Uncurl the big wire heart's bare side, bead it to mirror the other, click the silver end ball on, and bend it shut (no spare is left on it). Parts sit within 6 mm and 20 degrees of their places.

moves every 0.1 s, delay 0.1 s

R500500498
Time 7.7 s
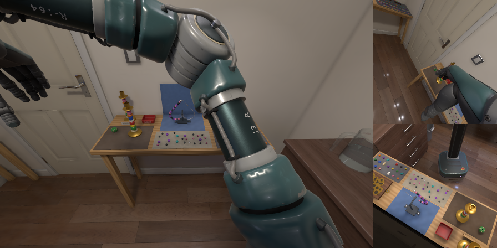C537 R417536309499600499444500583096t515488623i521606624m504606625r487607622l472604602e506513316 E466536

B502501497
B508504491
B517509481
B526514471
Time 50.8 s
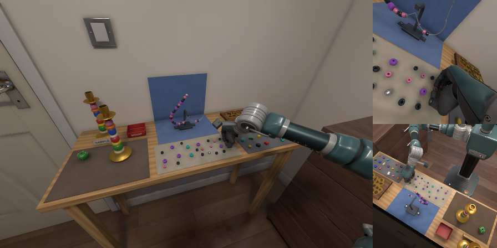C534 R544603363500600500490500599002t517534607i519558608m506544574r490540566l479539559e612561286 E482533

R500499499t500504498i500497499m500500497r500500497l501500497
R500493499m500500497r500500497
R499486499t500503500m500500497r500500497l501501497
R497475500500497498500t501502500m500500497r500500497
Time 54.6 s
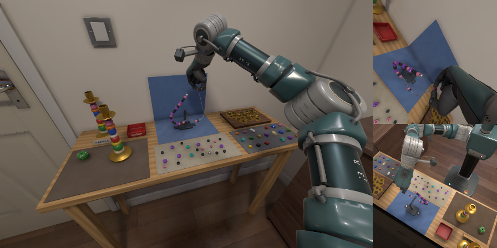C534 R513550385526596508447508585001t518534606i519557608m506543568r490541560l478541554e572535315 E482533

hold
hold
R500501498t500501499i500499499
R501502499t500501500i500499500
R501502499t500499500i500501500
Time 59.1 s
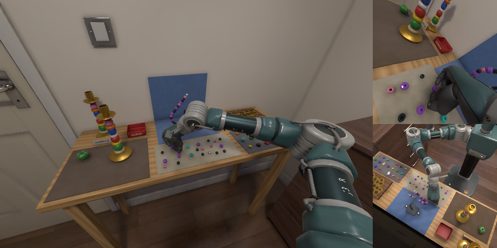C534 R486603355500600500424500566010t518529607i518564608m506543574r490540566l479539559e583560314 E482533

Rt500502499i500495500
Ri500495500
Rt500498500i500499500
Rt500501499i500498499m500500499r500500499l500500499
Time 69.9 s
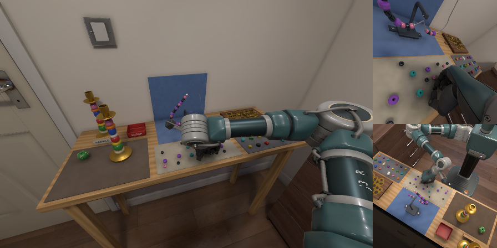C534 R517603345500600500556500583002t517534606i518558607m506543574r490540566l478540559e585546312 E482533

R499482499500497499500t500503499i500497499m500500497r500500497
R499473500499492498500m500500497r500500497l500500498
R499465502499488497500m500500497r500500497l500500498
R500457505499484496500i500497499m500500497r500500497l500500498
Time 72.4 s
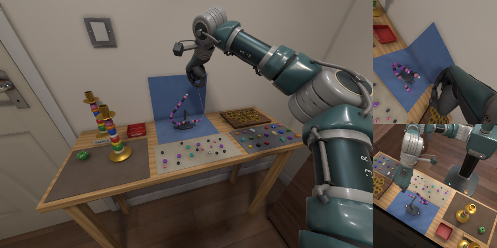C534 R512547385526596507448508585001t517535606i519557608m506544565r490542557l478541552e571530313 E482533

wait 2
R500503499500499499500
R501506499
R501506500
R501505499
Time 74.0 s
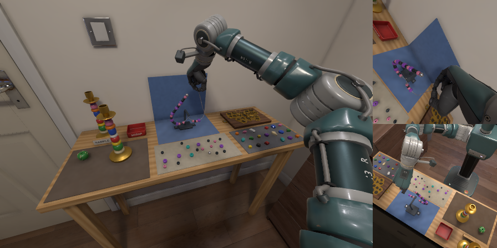C534 R514551386527596507447508585002t517534606i519557608m506544565r490542557l478541552e573532313 E482533

R499498498t500498499i500503499
R498493498t500497500i500503500
R495486498t500496500i499506500m500499504r500499502l500500502
R495481495m500500506r500499504l500500503
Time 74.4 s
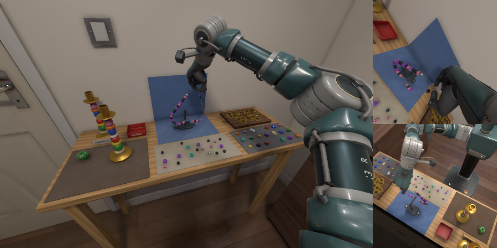C534 R513551385527596507447508585006t517532606i519560608m506544565r490542557l478541552e573532313 E482533

R501486485m500500506l501498505
R510495474500501501500m500500505l500499503
R519503465500501504500m500500504r500500502
R524509461499501505500r500500502l500500502e541512480
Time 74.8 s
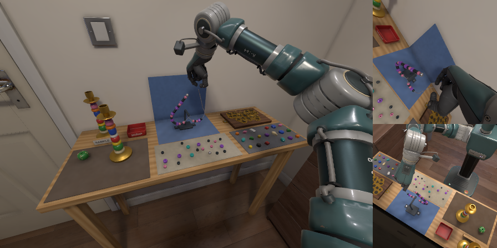C534 R514546380526596507448508585011t517529606i518565608m506544571r490541561l478540557e576530311 E482533

R526520467498501506500
R525531478498501506500r500500502
R523541491498501506500r500500502
R521544499498501505500l501499501
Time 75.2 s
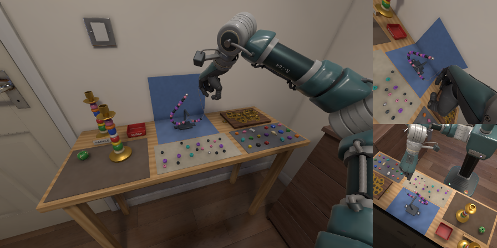C534 R524554368519598506448505586011t517529606i518565608m506544574r490541564l478540558e592537303 E482533

R521545502498502505500r500500502
R521545503498502506500
R521545503498501506500
R520545504499501506500
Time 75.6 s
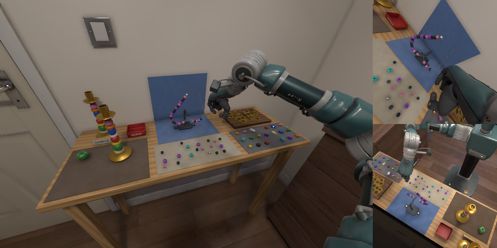C534 R533573368511599503450503587011t517529606i518565608m506544574r490541566l479539560e602549297 E482533

R515542502499501506500
R510538501499501505500e511512487
R504529500499501504500e507506491
R501521499
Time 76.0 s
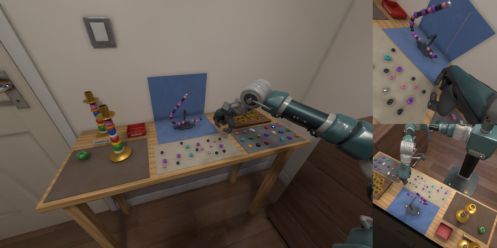C534 R539591370502600500451501587011t517529606i518565608m506544574r490541566l479539560e608556291 E482533

R499510499
hold
R499499499
hold
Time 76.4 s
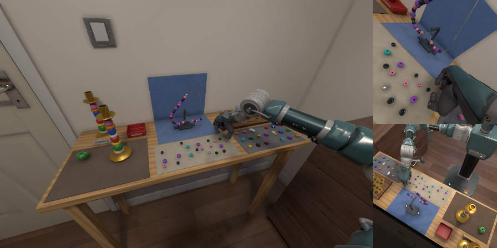C534 R540597370501600500452500588011t517529606i518565608m506544574r490541566l479539560e609557290 E482533

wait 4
R498506497
R496513496
R496515496
R498512498
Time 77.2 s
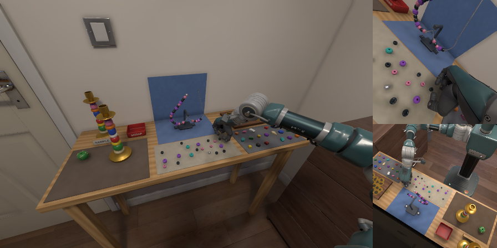C534 R539600369501600500452501588011t517529606i518565608m506544574r490541566l479539560e609558290 E482533

R499507499
R500504499
hold
hold
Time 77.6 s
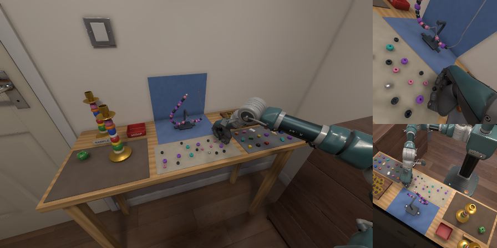C534 R539603369500600500452500588011t517529606i518565608m506544574r490541566l479539560e609558290 E482533

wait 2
Rt500503500i500497500
Rt500505500i500495500
hold
Ri500495500
Rt500502500i500495500
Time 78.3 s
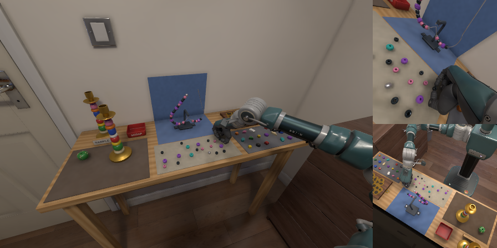C534 R539603369501600500452500588005t517533606i518561607m506544574r490541566l479539560e609558290 E482533

hold
Rt500499500i500500501
Rt500500499i500499499m500500499r500500499l500500499
R499499499t501502498i501497498m500500497r500500497l501500497
R499494499
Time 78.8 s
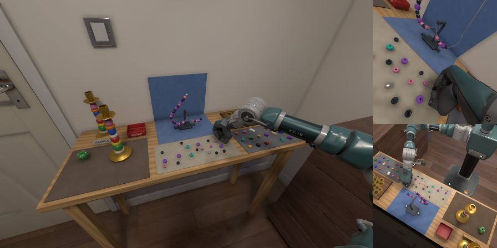C534 R539603369500600500452500588003t517533606i518558608m506544574r490541566l479539559e609558290 E482533

R499485499t501503499m500500497r500500497
R497473499501499499500t500502500i500498500m500500497r500500497l500500498
R495462498502499496500t500501500m500500497
R489453497502499495500r500501498l500501498
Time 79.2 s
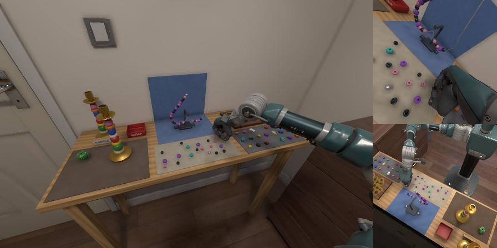C534 R538598369501600500451500587002t518534606i519557607m506544570r490540562l479539556e609557290 E482533

R483447496501499494500t500502499
R480445496501499494500i500497499e482476518
R479445496501499494500e480473517
R478445496501499495500e478472516
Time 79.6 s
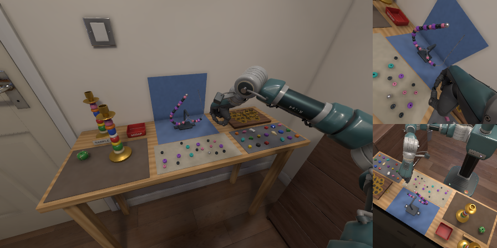C534 R533577368509600502450502587001t518534606i518557608m506544568r490541560l479540555e603550296 E482533

R478446496501499495500
R477447500502499494500
R475451506502499494500
R472464521501499494500
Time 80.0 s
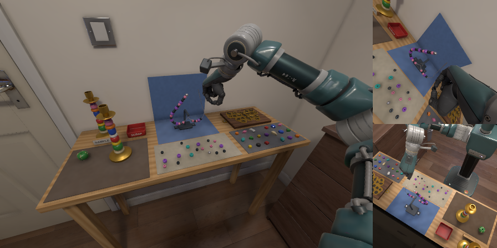C534 R525554367516599504449505586001t518534606i518557608m506544568r490541560l479540554e593538303 E482533

R472479534501499494500
R477494538501499494500
R484502532502498495500
R492507520t500503499
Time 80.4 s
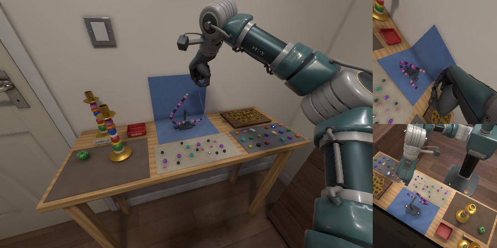C534 R514544379525597505448508585001t518534606i518557608m506544568r490541560l479540554e575529311 E482533

R498508509i501497498r500500499
R500505502t500502500i501497499
hold
R499500499
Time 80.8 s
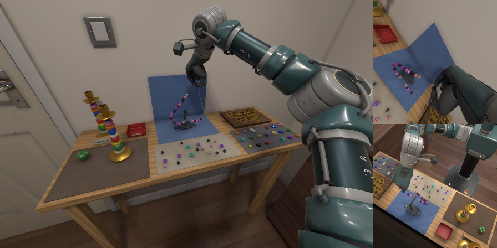C534 R512547385527596507447508585001t518534606i519556608m506544568r490541560l479540554e571530313 E482533

Rt500503499r500500501
hold
hold
hold
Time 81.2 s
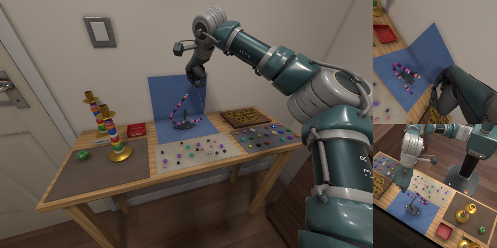C534 R512547385527596507447508585001t517534607i519556608m506544568r490541560l479540554e571530313 E482533

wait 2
R501501499
R502503500
R502504500
R501504499
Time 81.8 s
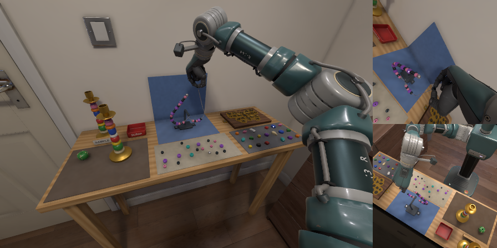C534 R513547385526596507447508585001t517534607i519556608m506544568r490541561l479540554e572530313 E482533

R500503499
R500503499
R500503499500501500500
R501504499
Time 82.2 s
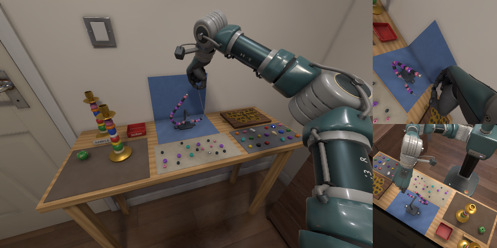C534 R513549386527596507447508585001t517534607i519556608m506544568r490541561l479540554e572531313 E482533

hold
hold
hold
R499500498t501502499i500498499
R500502498t500501500i500499500
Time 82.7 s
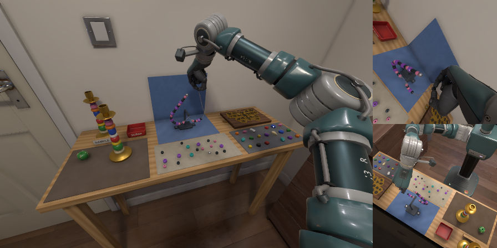C534 R514550386527596507448508585001t517534607i519556608m506544568r490541561l479540554e573532313 E482533

R500502499t500499500i500501500
Rt500498500i500501500
R498497499t500498500i500502500e499496499
R497493498t500497500i500503500
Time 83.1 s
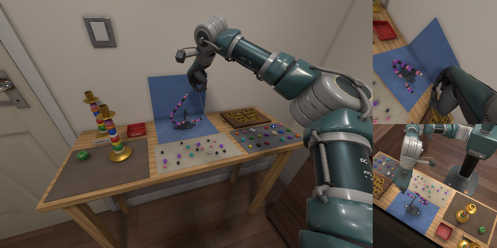C534 R514551386527596507448508585003t517533607i519557608m506544568r490541561l479540554e573532313 E482533

R496486497t500494501i500507500m500500501r500500501l500500501
R495482495t500493500i499509499m500500503r500500502l500499502
R498486483t500497499m500500505r500499503l500499504
R502494467500500501500r500499503l501499503
